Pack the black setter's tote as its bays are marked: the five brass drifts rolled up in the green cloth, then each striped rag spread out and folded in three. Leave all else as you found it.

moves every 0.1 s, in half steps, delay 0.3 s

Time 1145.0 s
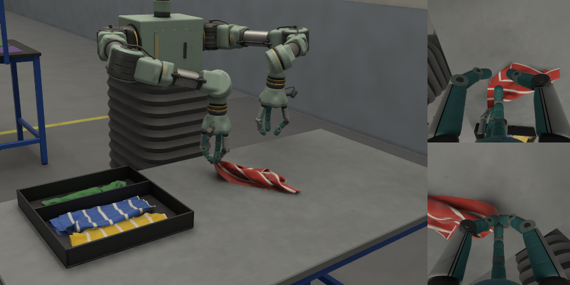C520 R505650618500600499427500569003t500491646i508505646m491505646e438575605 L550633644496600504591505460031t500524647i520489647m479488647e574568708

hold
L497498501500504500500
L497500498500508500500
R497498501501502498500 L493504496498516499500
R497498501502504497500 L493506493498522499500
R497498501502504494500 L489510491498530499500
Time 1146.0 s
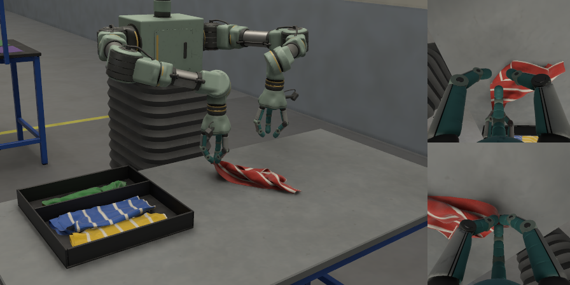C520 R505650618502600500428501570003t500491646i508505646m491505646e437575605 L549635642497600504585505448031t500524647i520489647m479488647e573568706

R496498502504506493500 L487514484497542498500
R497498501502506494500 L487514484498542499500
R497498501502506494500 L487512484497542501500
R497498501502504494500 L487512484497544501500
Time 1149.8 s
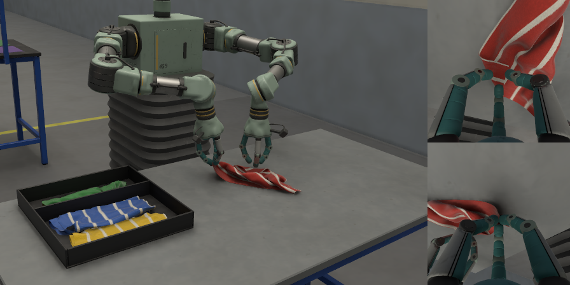C520 R504652617519598508439506579003t500491646i508505646m491505647e424582603 L539656630500600500500500400026t500521646i518490646m482490646e563578694

L499510502
L501504503
hold
hold
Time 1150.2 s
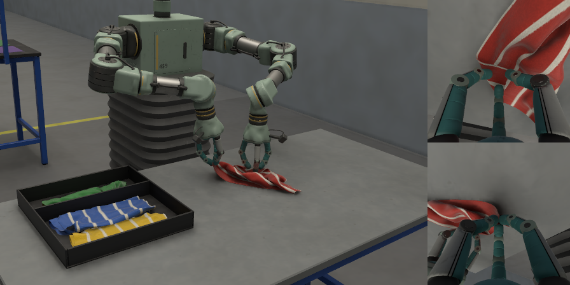C520 R504652617519598508439506579003t500491646i508505646m491505647e424582603 L539661630501600500500500400027t500522646i519490646m481490647e562581693

hold
L499498502
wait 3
L499498504
L499502504
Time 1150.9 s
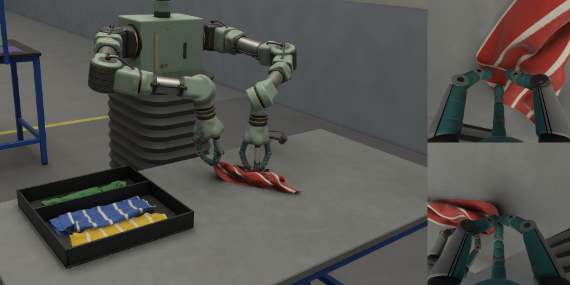C520 R504652617519598508439506579003t500491646i508505646m491505647e424582603 L539661629501600500500500400027t500522646i519490646m481490647e562582693

L499504504
L501506503
L501504503
L499504502
L499504502t500495500i496502500m504502500
hold
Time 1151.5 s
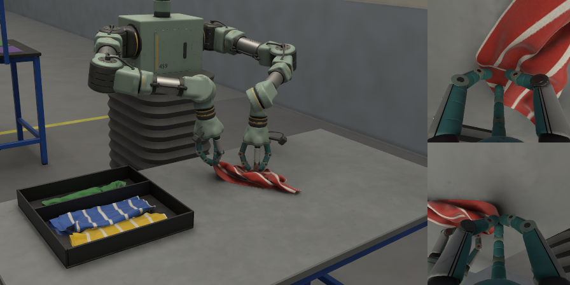C520 R504652617519598508439506579003t500491646i508505646m491505647e424582603 L539662630501600500500500400027t500522646i519490646m481490647e562582693

Lt500495500i496502500m504502500
R501498503 Lt500495500i496502500m504502500
Lt500495500i496502500m504502500
Lt500495500i496502500m504502500
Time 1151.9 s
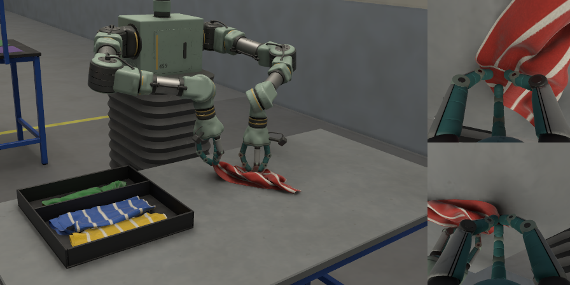C520 R504652617519598508439506579003t500491646i508505646m491505647e424582603 L539663629501600500500500400021t500518647i517491646m484491646e562583693

Lt500495500i495502500m504503500
Lt500496500i495502500m502502500
Lt500499499i495502500m500501499
L501504506i495503500
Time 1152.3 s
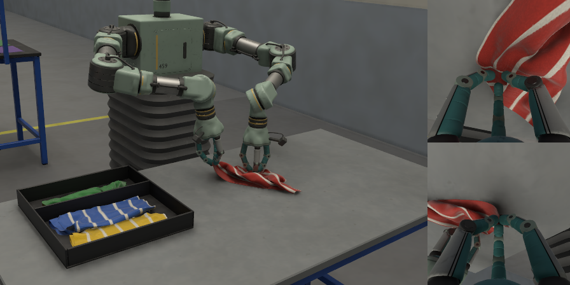C520 R504652617519598508439506579003t500491646i508505646m491505647e424582603 L539663629501600499500499400013t500514647i513493647m487491647e562583693

Li495503500
L501502506i495503500m500501500
Li495503499
Lt500490496i488507492m511507494
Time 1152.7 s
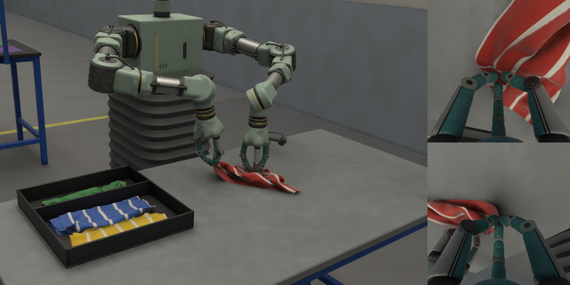C520 R504652617519598508439506579003t500491646i508505646m491505647e424582603 L539663629501600499500499400010t500513647i508495647m486491647e562583693

Lt500481490i478513482m523514485
Lt500474484i471517472m530517476
Li472518473m525514480
Lm522512483
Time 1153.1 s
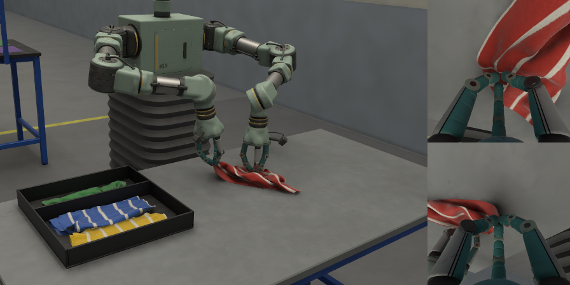C520 R504652617519598508439506579003t500491646i508505646m491505647e424582603 L539663629501600499500499400006t500513647i504497647m487492646e562583693

L499502504
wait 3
L499504504
hold
hold
L499502504
hold
hold
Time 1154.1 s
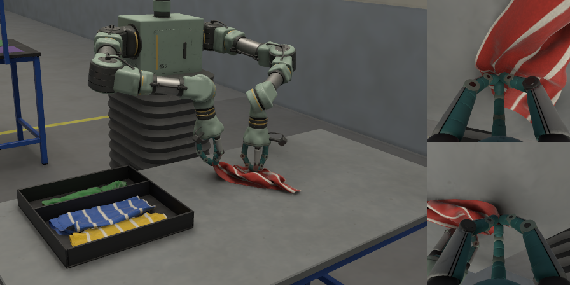C520 R504652617519598508439506579003t500491646i508505646m491505647e424582603 L539663629501600499500499400000t500510646i503496646m494498642e562583693

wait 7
L499498504
L498496506
L498490506502500501500
L498486506
L499482504
L499482504
L498482506
L498482506
L498482506
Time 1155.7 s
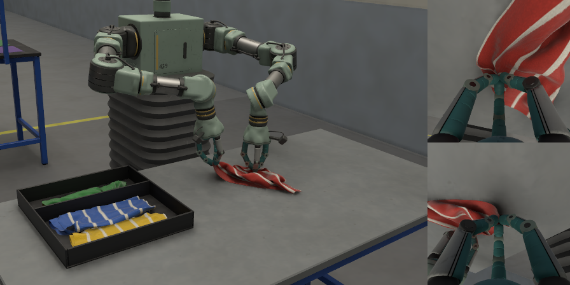C520 R504652617519598508439506579003t500491646i508505646m491505647e424582603 L539661630500600500500500400000t500510646i503496646m494498642e563582693

L500482507502498501500
L500482507
L502482508500496500500
L501484510500494500500
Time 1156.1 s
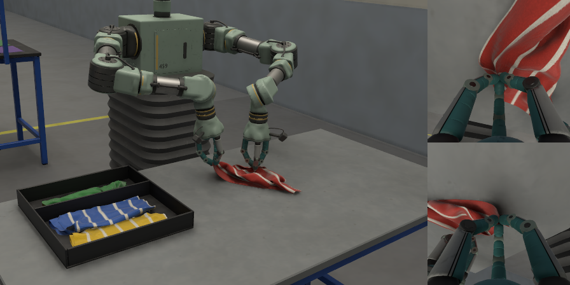C520 R504652617519598508439506579003t500491646i508505646m491505647e424582603 L539659630500600500500500400000t500510646i503496646m494498642e563580694

L501484510500492500500
L501484510500492500500
L500484512500492500500
L500486512500490500500
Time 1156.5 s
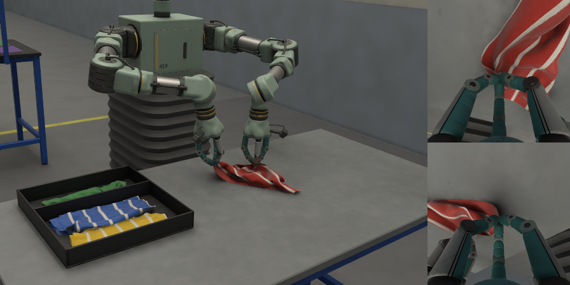C520 R504652617519598508439506579003t500491646i508505646m491505647e424582603 L539656631500600501503501400000t500510646i503496646m494498642e564579694

L501486513500490500500
L501486513500490500500
L501486513500490500500
L500486514500490500500
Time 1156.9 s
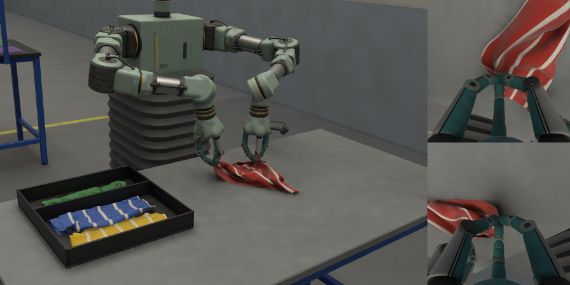C520 R504652617519598508439506579003t500491646i508505646m491505647e424582603 L539654633500600501508501400000t500510646i503496646m494498642e565577696

L500486514500490500500
L500486514500490500500
L500486512500490500500
L500486512500490500500
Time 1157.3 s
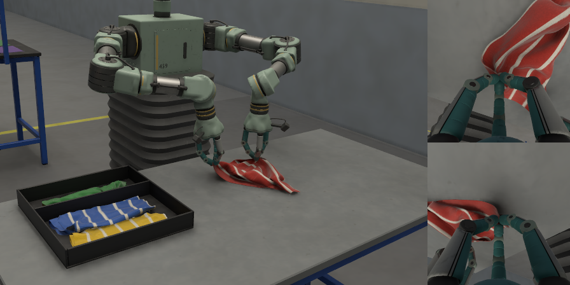C520 R504652617519598508439506579003t500491646i508505646m491505647e424582603 L539653634500600501513501401000t500510646i503496646m494498642e566576697

L498486513500490500500
L500486514500490500500
L501486513500490500500
L501486513500490500500
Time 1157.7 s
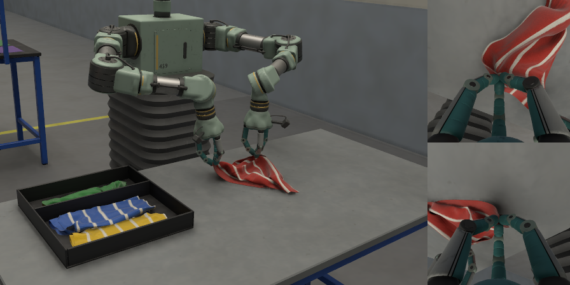C520 R504652617519598508439506579003t500491646i508505646m491505647e424582603 L539651636500600501519501402000t500510646i503496646m494498642e567575698

L500486512500490500500
L500488512500490500500
L499490509
L500494507
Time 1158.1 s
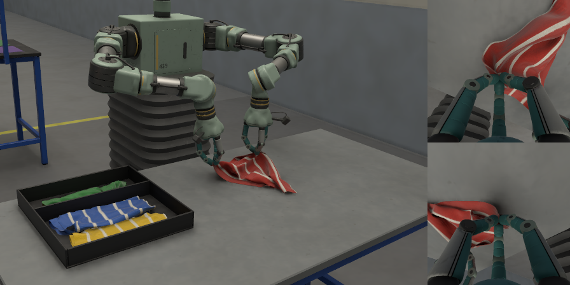C520 R504652617519598508439506579003t500491646i508505646m491505647e424582603 L539649638500600501524501403000t500510646i503496646m494498642e569574700

hold
hold
hold
hold
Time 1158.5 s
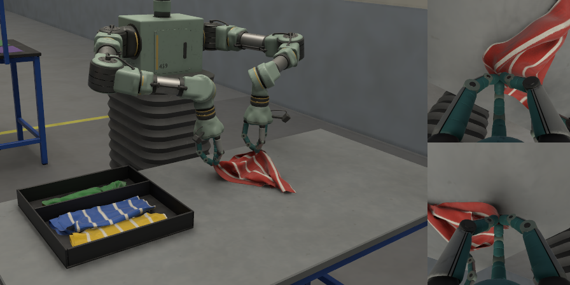C520 R504652617519598508439506579003t500491646i508505646m491505647e424582603 L539648639500600501528501404000t500510646i503496646m494498642e569573701

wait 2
R499492502 L502494501
R501486498499502502500 L503488499
R505476496498504503500 L504480498
R508464491498506503500 L504470493
R512452489498506506500 L508462491
R513444487498508506500 L509456489
R514440485497510508500 L510452488
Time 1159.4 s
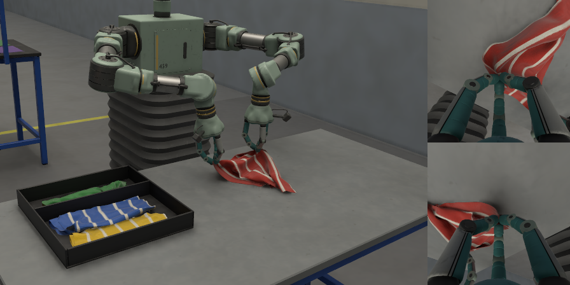C520 R505650617519598507439506579003t500491646i508505646m491505647e425581603 L540647638500600501528501404000t500510646i503496646m494498642e569573701

R514438485497510508500 L511452486498500499500
R514438483497510508500 L511450486
R514438483499510509500 L511450486
R515438481499510509500 L511450486
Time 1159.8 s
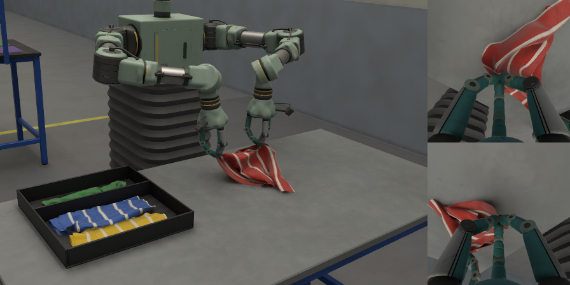C520 R507642614516599506443504582003t500491646i508505646m491505647e428576603 L542641636500600501528501404000t500510646i503496646m494498642e569569700

R516436482497510508500 L511450486
R516438482497510508500 L513452484
R516438482497510508500 L514452485
R518440480497510505500 L515452484497500501500
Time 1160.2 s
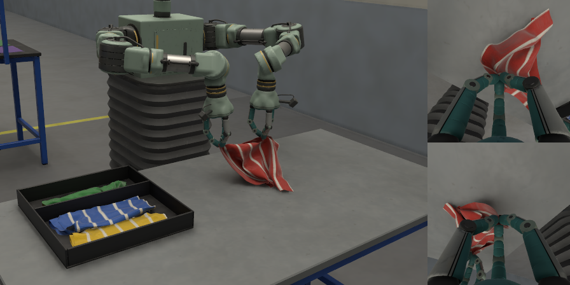C520 R509633611511599504447503585003t500491646i508505646m491505647e432568604 L544633634500600500528500404000t500510646i503496646m494498642e568564699

R518440480496508502500 L515450481496500499500
R519442479494508501500 L516448479495500497500
R518440476494506501500 L516448479
R518442476494506501500 L519448479495498497500
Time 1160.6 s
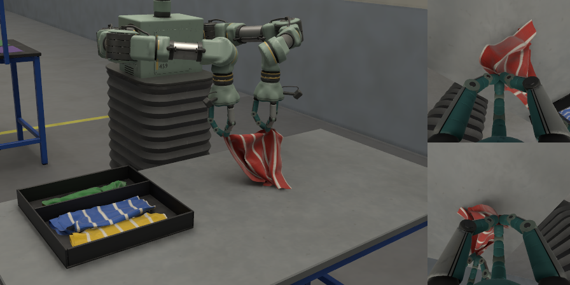C520 R512623607507600502452502588003t500491646i508505646m491505647e437561606 L546625631500600500528500404000t500510646i503496646m494498642e566559698

R518442476496506499500 L520450477495500497500
R521444475496508499500 L518452476495500497500
R521444475494508498500 L518450476495500497500
R521444475493506500500 L517452478495500497500
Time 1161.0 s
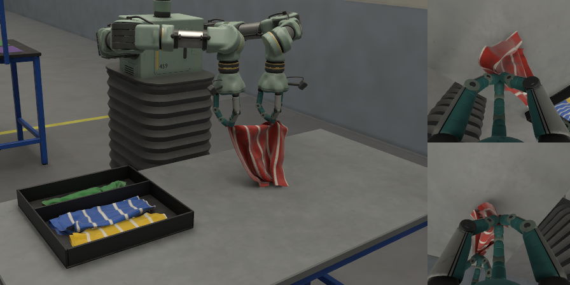C520 R515614603506600499455504589003t500491646i508505646m491505646e440555608 L549617627501600498528497404000t500510646i503496646m494498642e564555697

R519442474493506500500 L520450477495500497500
R518442476494506501500 L519450479496500495500
R518444476496506499500 L519452479496500495500
R519448479496506499500 L516454479495500497500
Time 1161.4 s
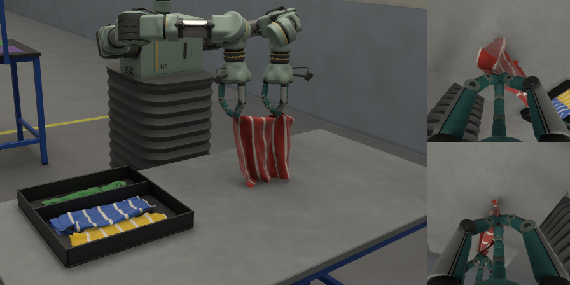C520 R519605599507600496459506591003t500491646i508505646m491505646e444550611 L552610622503600495528494404000t500510646i503496646m494498642e561551696

R516454482494506498500 L514460483495500497500
R511466486 L510470488
R508476491 L507478493
R503486495 L502486497
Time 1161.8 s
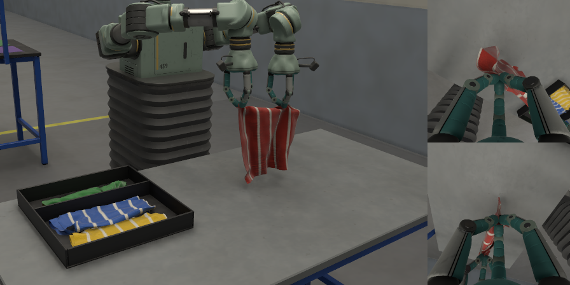C520 R522597594506600493462508592003t500491646i508505646m491505646e449545615 L555602618505600493528492404000t500510646i503496646m494498642e557547694

R500492500
hold
hold
hold
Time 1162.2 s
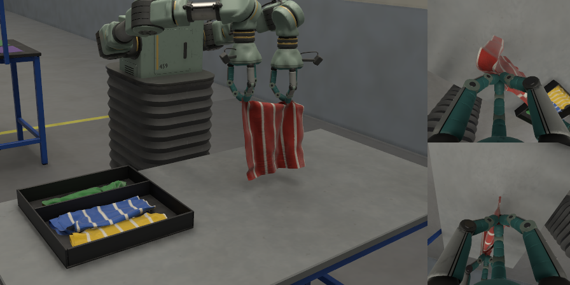C520 R524592592507599491464510593003t500491646i508505646m491505646e452542618 L557598616506599491528490404000t500510646i503496646m494498642e554545692

hold
hold
hold
hold
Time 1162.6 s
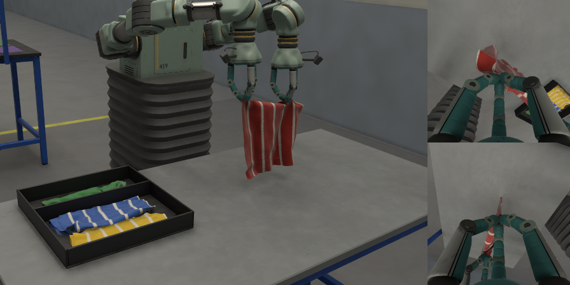C520 R524592592507599491464510593003t500491646i508505646m491505646e452542618 L557598616506599491528490404000t500510646i503496646m494498642e554545692

R495498504
L497498505
hold
hold
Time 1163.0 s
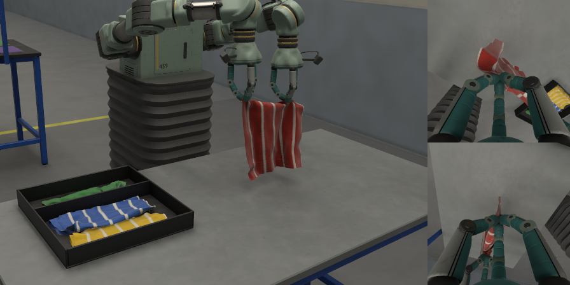C520 R524592592507599491464511593003t500491646i508505646m491505646e452542618 L557598616506599491528490404000t500510646i503496646m494498642e554545692

hold
hold
hold
hold
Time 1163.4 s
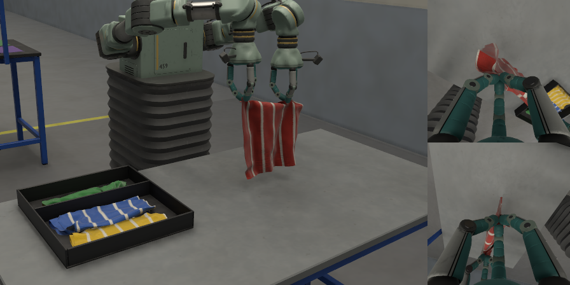C520 R524592592507599491464510593003t500491646i508505646m491505646e452542617 L557598616506599491528490405000t500510646i503496646m494498642e554545692

hold
hold
hold
hold
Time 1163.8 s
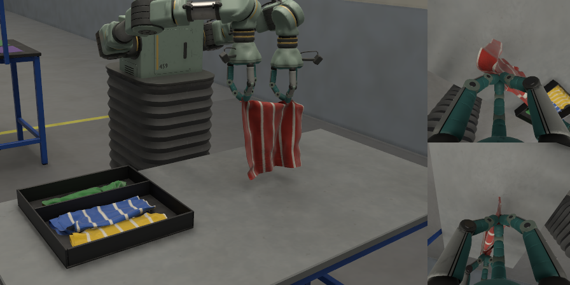C520 R524592592507599491464510593003t500491646i508505646m491505646e452542617 L557598616506599491528490404000t500510646i503496646m494498642e554545692

hold
hold
hold
hold
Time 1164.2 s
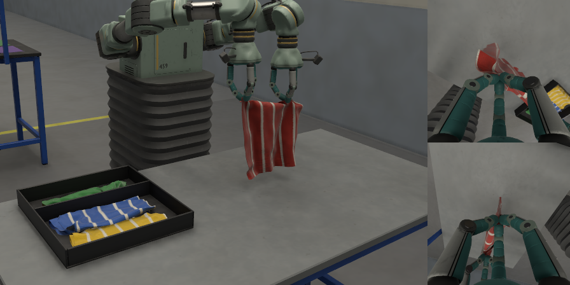C520 R524592592507599491464510593003t500491646i508505646m491505646e452542617 L557598616506599491528490404000t500510646i503496646m494498642e554545692

hold
hold
hold
hold
